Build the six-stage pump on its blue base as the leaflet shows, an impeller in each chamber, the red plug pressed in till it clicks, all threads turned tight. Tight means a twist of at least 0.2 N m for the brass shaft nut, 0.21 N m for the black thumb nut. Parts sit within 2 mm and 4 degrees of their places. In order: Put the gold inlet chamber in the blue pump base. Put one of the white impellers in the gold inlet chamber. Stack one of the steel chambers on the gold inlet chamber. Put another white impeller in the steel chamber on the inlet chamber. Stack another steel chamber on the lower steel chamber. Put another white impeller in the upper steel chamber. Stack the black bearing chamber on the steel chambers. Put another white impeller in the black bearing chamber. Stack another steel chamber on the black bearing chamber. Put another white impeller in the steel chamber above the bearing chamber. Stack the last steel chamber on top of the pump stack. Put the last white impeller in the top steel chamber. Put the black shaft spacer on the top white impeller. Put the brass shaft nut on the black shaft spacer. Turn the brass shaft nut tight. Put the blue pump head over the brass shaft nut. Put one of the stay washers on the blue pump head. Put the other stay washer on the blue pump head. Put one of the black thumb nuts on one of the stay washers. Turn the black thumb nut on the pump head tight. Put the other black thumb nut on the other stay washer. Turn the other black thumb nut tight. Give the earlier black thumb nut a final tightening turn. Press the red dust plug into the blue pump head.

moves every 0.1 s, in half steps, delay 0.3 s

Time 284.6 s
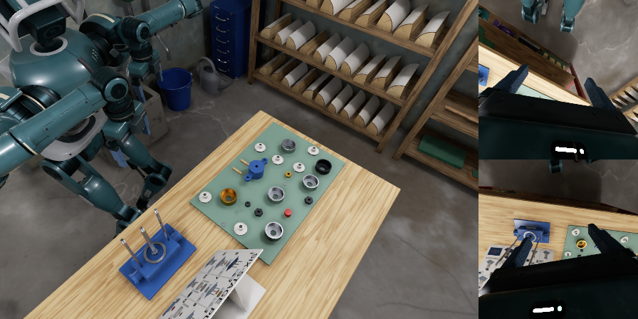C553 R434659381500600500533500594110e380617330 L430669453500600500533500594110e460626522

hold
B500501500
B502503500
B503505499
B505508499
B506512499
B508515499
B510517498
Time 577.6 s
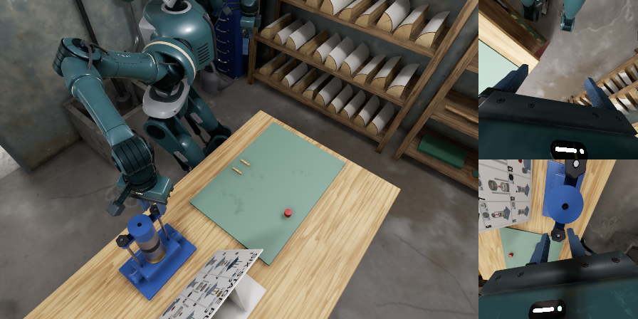C553 R452670341500600500400500502034e408606401 L514668525500600500517500599110e532625598

R500502500500382500500
R500500500500384500500
R500500500500384500500
R500500500500382500500
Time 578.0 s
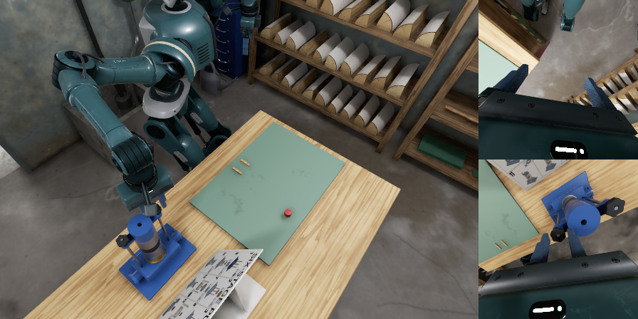C553 R451670341500600500433500425034e405613399 L514669525500600500517500599110e532625598

R500500500500382500500
R500500500500384500500e492530490
R500500500500382500500
R500502500500380502500
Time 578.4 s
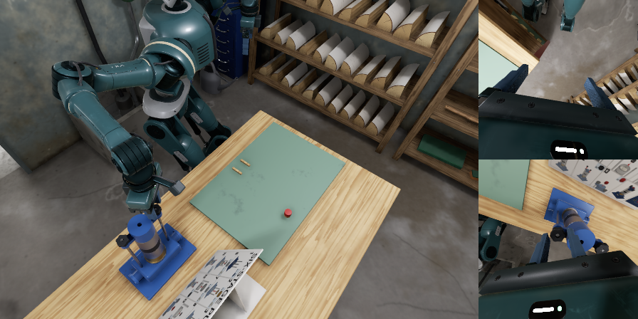C553 R451670341500600500503500400034e403617398 L514669525500600500517500599110e532625598

R500500500500384502500
R500500500500384500500
R500500500500382500500
R500500500500386500500
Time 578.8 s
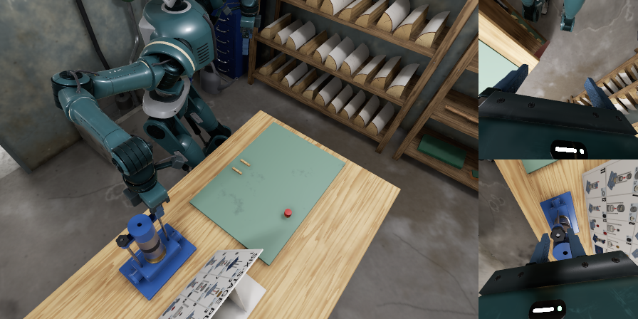C553 R452670341499600500584500446034e402623396 L514669525500600500517500599110e532625598

R500500500500408500500e499518494
R500500500500440500484
R500500500500488500500
R500500500500534500500
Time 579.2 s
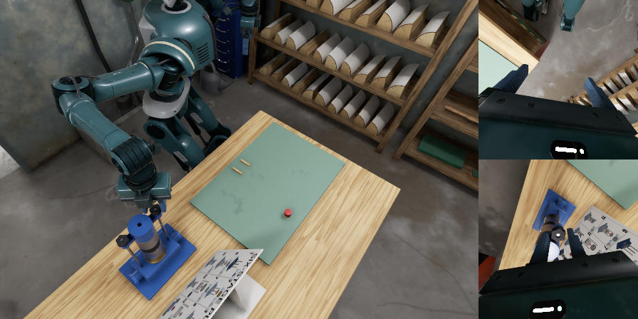C553 R452670341500600500598500522034e401627395 L514669525500600500517500599110e532625598

R500500500500578500500
R500500500500604500500
R500500500500616500500
R500500500500618500500e503486503
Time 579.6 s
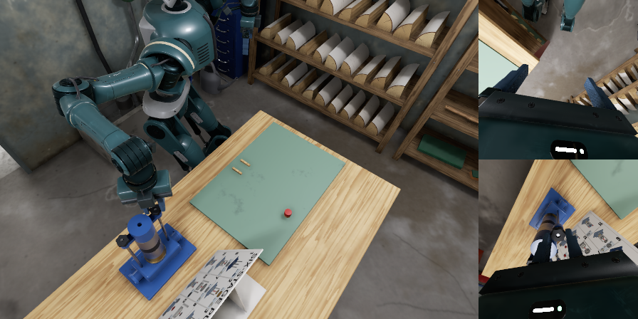C553 R452670341500600500600500504028e401626395 L514668525500600500517500599110e532625598

R500500500500618500500
R500500500500618500500
R500500500500618500500
R500500500500618498500
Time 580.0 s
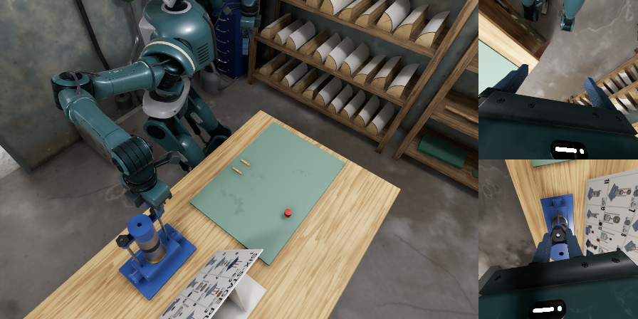C553 R451670341500600499569500428028e402622397 L514668525500600500517500599110e532625598

R500500498500618498500
R500500498500618500500
R500500498500618500500e509478506
R502500498500618500500
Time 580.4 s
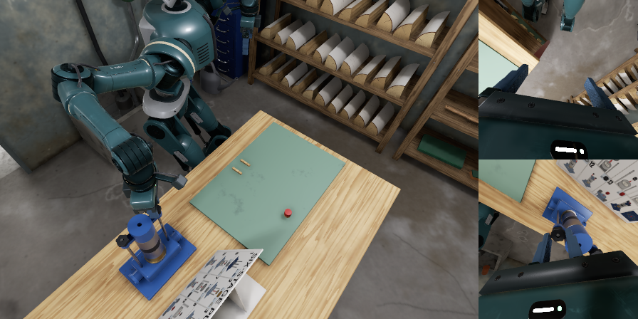C553 R451670341500600500489500401028e403617398 L514668525500600500517500599110e532625598

R500500498500616500500
R500500498500616500500
R500500498498618500500
R500500498498618500500
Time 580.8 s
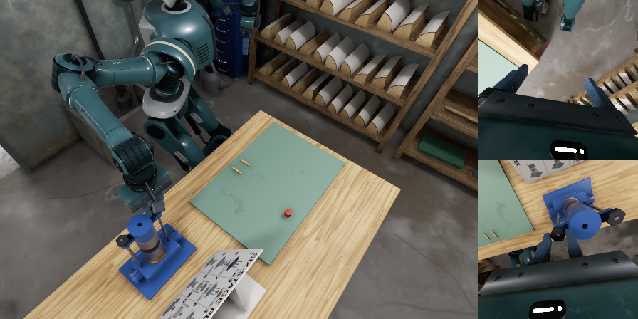C553 R451670341499600500417499444028e406611400 L514668525500600500517500599110e532625598

R500500498500618500500
R500500498500618500500e523472509
R500500498498618500500
R500500498498618500500
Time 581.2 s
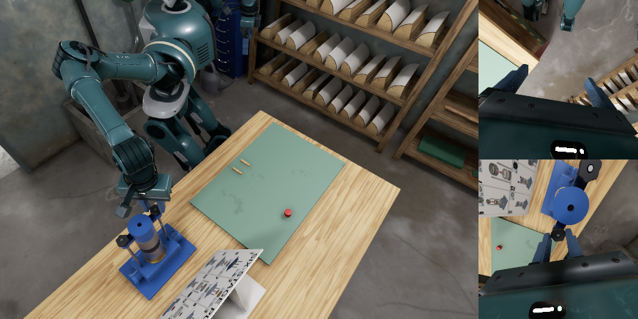C553 R452670341499600500403499526028e410604402 L514669525500600500517500599110e532625598

R498500498498618500500
R498500498498618500500
R498500498500618500500
R498500498500618500500
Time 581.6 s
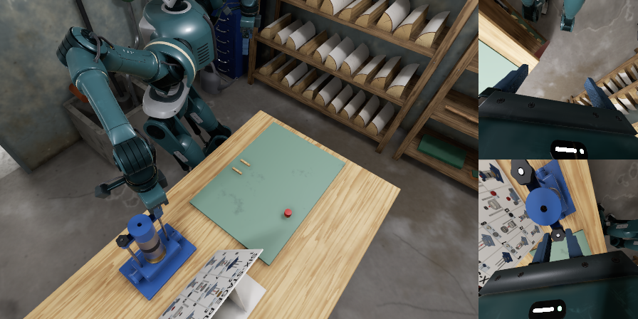C553 R452670341500600500457500590028e416597404 L514669525500600500517500599110e532625598

R498500498500618500500e543474511
R498500500500614500500
R498500500500590500500
R498500500500564500500
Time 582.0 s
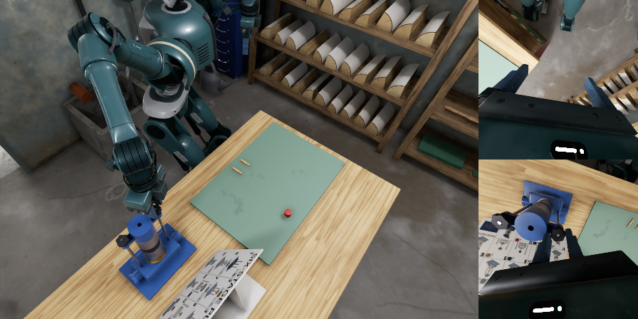C553 R452670341500600500542500591028e425591407 L514669525500600500517500599110e532625598

R498500500500534500500
hold
hold
R500500500500478502510
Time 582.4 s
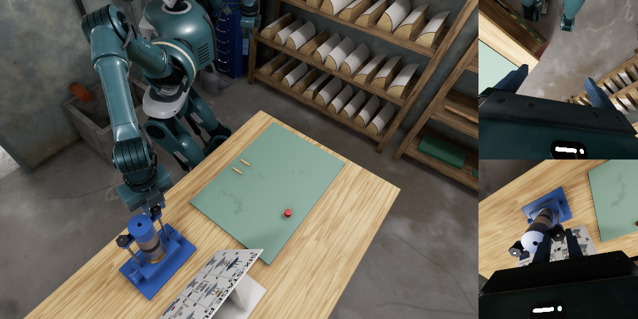C553 R452670341500600499580500560028e431588408 L514669525500600500517500599110e532625598

R500500500500450502507
R500500500500418500500e457518491
R500500500500394500500
R500500500500384500500
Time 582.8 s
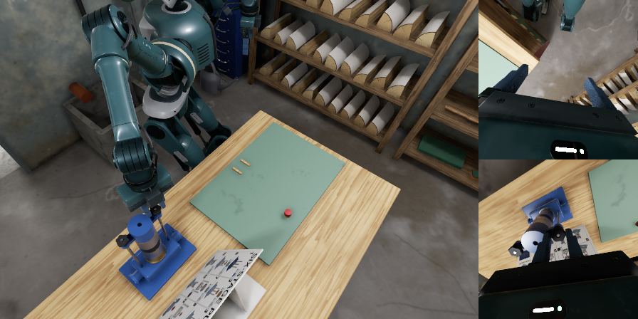C553 R452670341500600499569501572035e430589408 L514669525500600500517500599110e532625598

R500500500500380502500
R500500500500382502500
R500500500500380500500
R500500500500380500500
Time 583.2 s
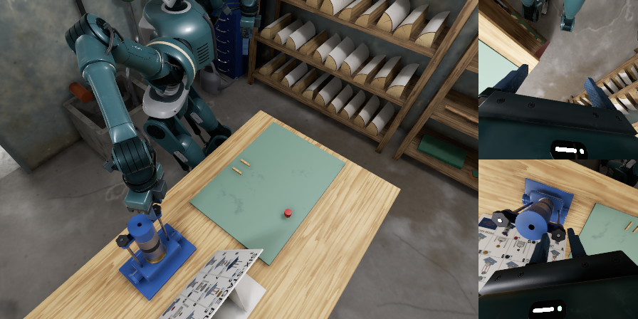C553 R451670341500600499495501600035e419594406 L514669525500600500517500599110e532625598

R500500500500382502500e466538486
R500500500500382502500
R500502500500380500500
R500500500500380500500
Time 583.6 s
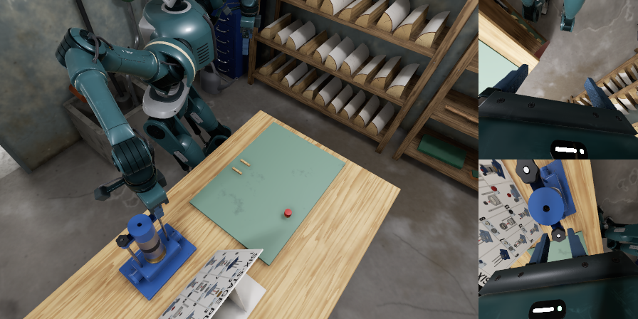C553 R451670341500600499420500560035e412602403 L514669525500600500517500599110e532625598

R500500500500382500500
R500500500500382500500
R500500500500380500500
R500500500500382502500
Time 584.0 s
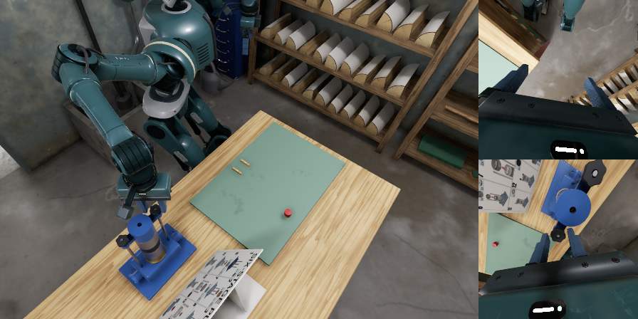C553 R451670341500600499403500477035e407609401 L514668525500600500517500599110e532625598

R500500500500380502500
R500500500500380500500
R500500500500380500500
R500500500500380500500e492530490
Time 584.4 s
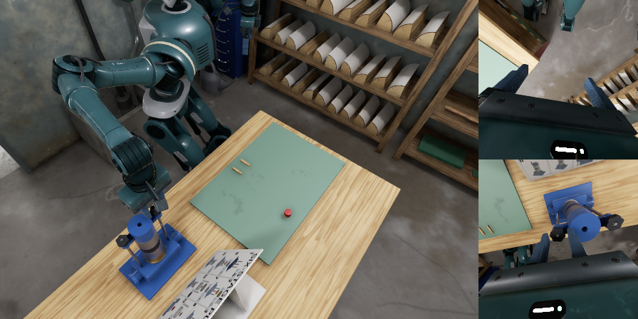C553 R451670341499600499447499415035e405614399 L514668525500600500517500599110e532625598

R500500500500380500500
R500500500500382500500
R500500500500380502500
R500500500500380502500
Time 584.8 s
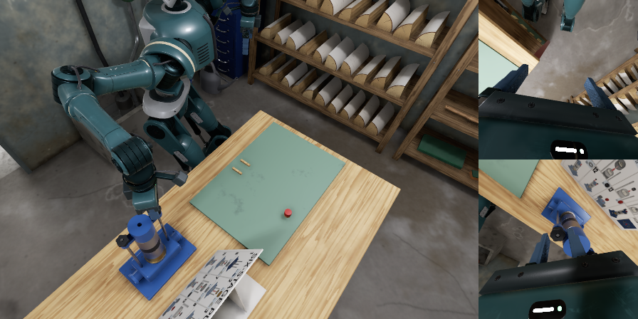C553 R451670341500600500542500409035e402621397 L514669525500600500517500599110e532625598

R500500500500386500500
R500500500500408500500
R500500500500438500483e499514496
R500500500500486500500
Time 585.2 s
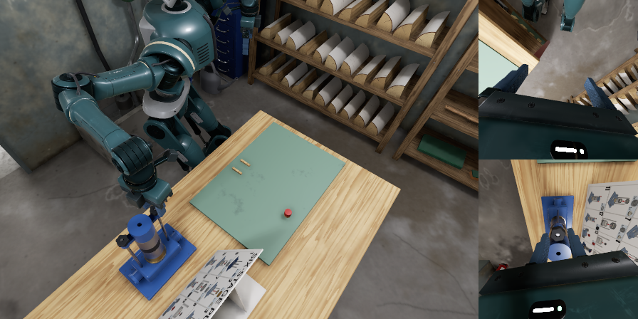C553 R452670341500600499593500464035e402624396 L514669525500600500517500599110e532625598

R500500500500536500500
R500500500500580500500
R500500500500606500500
R500500500500616500500e503484505
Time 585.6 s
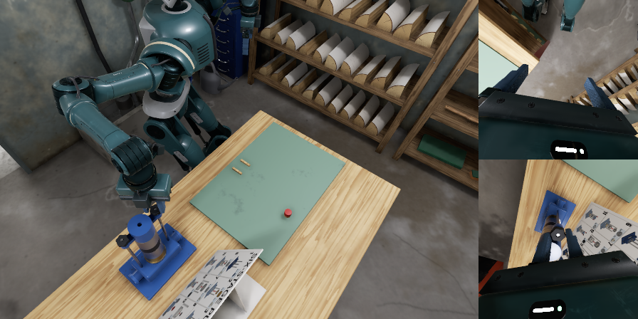C553 R452670341500600500599500487028e401626396 L514669525500600500517500599110e532625598

R500500500500620500500
R500500500500620500500
R500500500500620500500
R500500500500618500500
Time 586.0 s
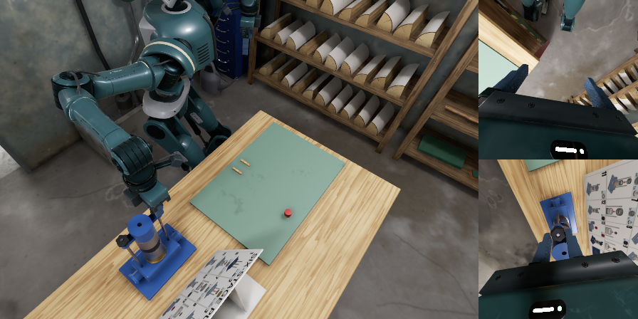C553 R451670341500600499558500419028e402622397 L514669525500600500517500599110e532625598

R502500498500620498500e507480506
R502500498500620498500
R502500498500620498500
R500500498500620500500
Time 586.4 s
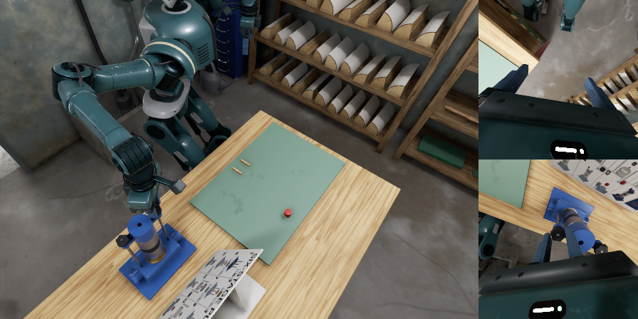C553 R451670341499600500475499403028e403617398 L514668525500600500517500599110e532625598

R500500498500618500500
R500500498500618500500
R501500496498620500500e514472509
R501500496498620500500
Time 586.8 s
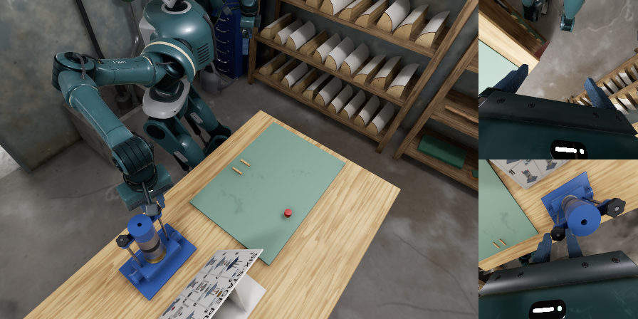C553 R451670341499600500409499458028e406610400 L514669525500600500517500599110e532625598

R501500496498620500500
R500500498498620500500
R500500498498620500500
R498500498498620500500
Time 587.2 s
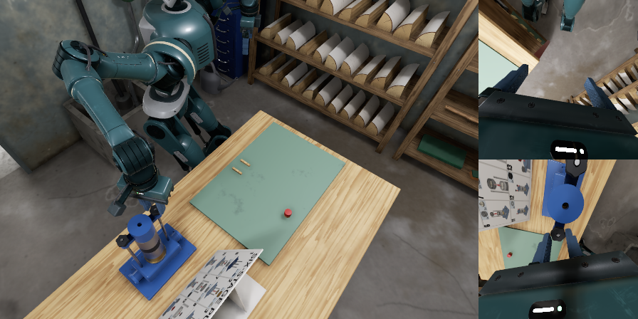C553 R452670341499600500410499543028e410604402 L514669525500600500517500599110e532625598

R498500498498620500500
R498500498498620500500e534472512
R498500498500620500500
R498500498500620500500
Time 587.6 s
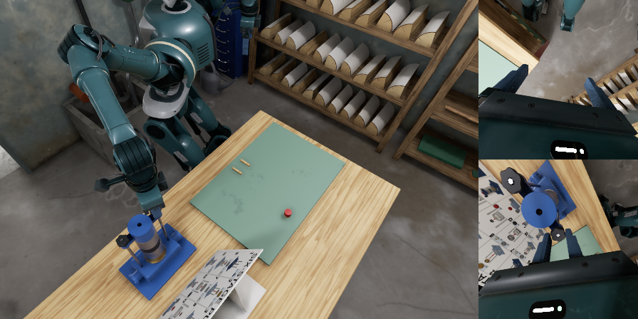C553 R452670341500600500475500597028e417596405 L514669525500600500517500599110e532625598

R498500500500616500500
R498500500500594500500
R498500500500566500500
R500500500500536500500
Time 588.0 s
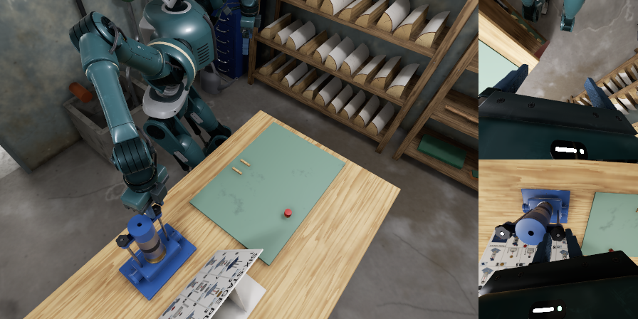C553 R452670341500600499559500581028e426591407 L514668525500600500517500599110e532625598

hold
hold
R498500500500478500510
R498498500500452502507
